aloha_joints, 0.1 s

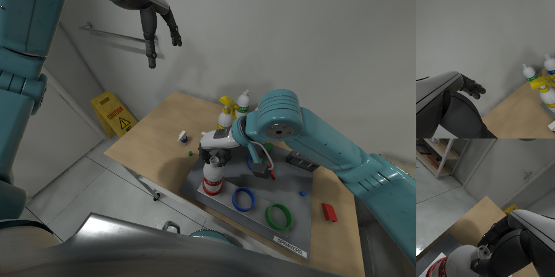R joints 64 19 -62 124 65 -83 14, 327 38 1039, -3 0 -100, 20 98 -1, 18, tips 16 29 124, 20 62 125, 4 61 125. L joints 92 43 -45 111 69 -102 43, 496 200 1257, 10 -3 -99, -97 22 -11, 96, tips 15 12 123, 21 -106 124, 4 -106 125. Torso joints 347. Base. Camera 129 15 1397, 61 12 -78, 20 -98 0
[1.608, 0.757, -0.786, 1.933, 1.199, -1.775, 0.743, 1.00, 0.015, 0.012, 0.123, 0.021, -0.106, 0.124, 0.004, -0.106, 0.125, 1.118, 0.333, -1.074, 2.168, 1.135, -1.456, 0.240, 0.18, 0.016, 0.029, 0.124, 0.020, 0.062, 0.125, 0.004, 0.061, 0.125, 0.347, 0.000, 0.000, 0.000]

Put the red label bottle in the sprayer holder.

[1.608, 0.757, -0.786, 1.933, 1.199, -1.775, 0.743, 1.00, 0.015, 0.012, 0.123, 0.021, -0.106, 0.124, 0.004, -0.106, 0.125, 1.106, 0.338, -1.083, 2.167, 1.121, -1.445, 0.233, 0.03, 0.016, 0.048, 0.118, 0.021, 0.049, 0.121, 0.004, 0.056, 0.123, 0.347, 0.000, 0.000, 0.000]
